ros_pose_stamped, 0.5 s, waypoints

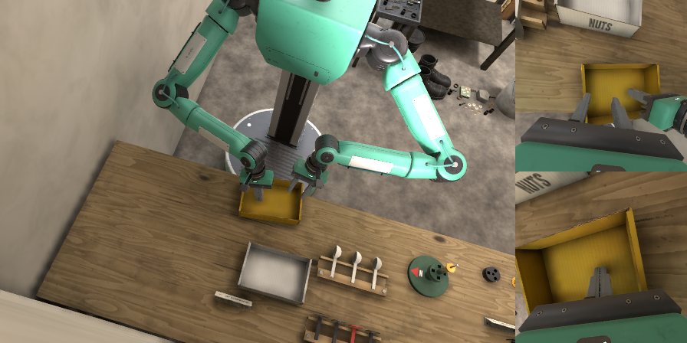R 529 53 837, 23 30 -93, 22 -94 -25, 0. L 492 168 922, 40 -14 -91, 4 -98 17, 40. Base. Camera 1045 135 2097, -43 -9 -90, -39 92 9
right_pose: {position: {x: 0.5287, y: 0.0526, z: 0.8365}, orientation: {x: -0.977, y: -0.094, z: -0.131, w: 0.140}}
right_gripper: {position: 0.0000}
left_pose: {position: {x: 0.4924, y: 0.1677, z: 0.9222}, orientation: {x: 0.975, y: 0.035, z: 0.203, w: 0.080}}
left_gripper: {position: 0.0400}
base: {forward: 0.0000, left: 0.0000, turn_left: 0.000}

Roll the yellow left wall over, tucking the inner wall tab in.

right_pose: {position: {x: 0.5446, y: 0.0662, z: 0.8761}, orientation: {x: -0.973, y: -0.109, z: -0.139, w: 0.149}}
right_gripper: {position: 0.0050}
left_pose: {position: {x: 0.5397, y: 0.1905, z: 0.9265}, orientation: {x: 0.953, y: -0.150, z: 0.231, w: 0.124}}
base: {forward: 0.0001, left: 0.0001, turn_left: 0.000}
